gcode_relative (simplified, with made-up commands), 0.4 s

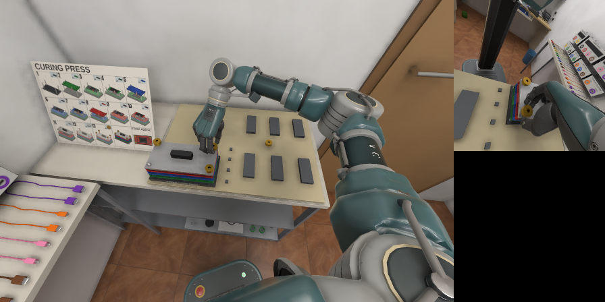R 484 -90 110, 0 0 -100, -68 73 0, 26, tips 15 26 124, 24 67 125, 6 67 126, -10 40 65, -22 39 59. Base. Head -17 53. Camera 125 -25 569, 57 -17 -80, -29 -96 0

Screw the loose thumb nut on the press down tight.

G91 G1 X0.1 Y1.6 Z0.9 A0.1 B0.0 C26.4 S6.3
M100 (thumb) 1.2 7.1 -1.8
M100 (index) -0.9 -2.6 -0.8
M100 (middle) 0.0 -3.7 -1.7
M100 (ring) 0.1 1.0 -2.1
M100 (little) 0.8 1.0 -2.1
